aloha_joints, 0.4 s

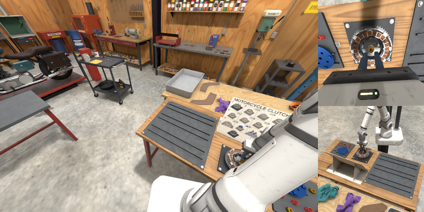R joints 46 21 129 0 31 -23, 336 -286 956, 0 0 -100, 38 92 0, 20. Torso joints 546. Base. Camera 6 164 1584, 73 12 -68, 17 -99 0
[0.802, 0.358, 2.246, -0.008, 0.537, -0.403, 0.18, 0.546, 0.000, 0.000, 0.000]

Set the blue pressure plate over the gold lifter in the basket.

[0.913, 0.342, 2.118, -0.018, 0.681, -0.524, 0.54, 0.546, 0.000, 0.000, 0.000]
